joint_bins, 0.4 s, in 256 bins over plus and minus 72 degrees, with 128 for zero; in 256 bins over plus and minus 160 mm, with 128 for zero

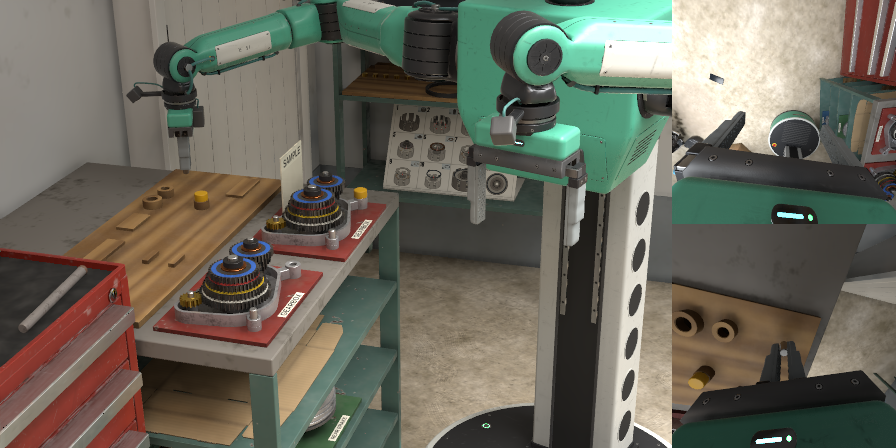R joints 97 121 -102 102 -96 85 -148, 230 -740 50, -1 -1 -100, -77 -64 1, 10. L joints 115 34 -101 76 -71 98 -140, 675 236 306, 0 0 -100, 0 -100 0, 110. Torso joints 599. Base. Camera 1765 771 836, -74 -55 -40, -58 81 -3

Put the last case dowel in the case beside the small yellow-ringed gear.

127 121 136 143 131 136 149 1 129 127 128 127 128 129 128 255 123 128 128 128
